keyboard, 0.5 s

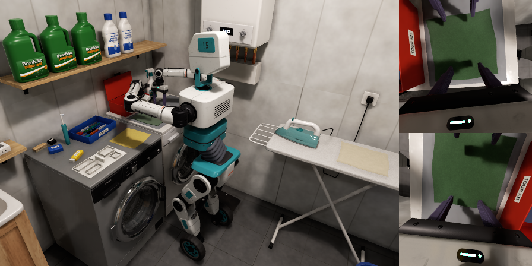R -284 880 1904, -3 100 -6, -90 1 44, 76. L -360 877 1753, 15 95 28, 90 -1 -44, 77. Base. Camera 939, 2 51 86, 100 -3 0

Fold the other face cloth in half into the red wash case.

R> f20 w2 L> a1 f20 w1
